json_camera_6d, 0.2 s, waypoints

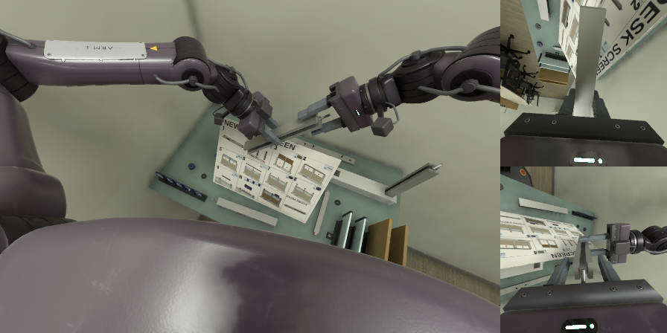R 147 -108 468, -70 21 68, -69 -46 -57, 55. L 77 -87 537, 69 46 56, 19 -86 47, 30. Base. Camera 771, 0 -48 -88
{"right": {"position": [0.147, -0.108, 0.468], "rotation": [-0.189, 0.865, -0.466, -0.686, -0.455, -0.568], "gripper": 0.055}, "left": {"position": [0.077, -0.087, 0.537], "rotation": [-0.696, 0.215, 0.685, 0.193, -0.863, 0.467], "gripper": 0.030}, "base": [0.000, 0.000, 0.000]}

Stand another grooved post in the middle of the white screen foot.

{"right": {"position": [0.144, -0.107, 0.471], "rotation": [-0.189, 0.864, -0.466, -0.685, -0.456, -0.568], "gripper": 0.015}, "left": {"position": [0.077, -0.087, 0.536], "rotation": [-0.696, 0.215, 0.686, 0.193, -0.863, 0.466], "gripper": 0.000}, "base": [0.000, 0.000, 0.000]}
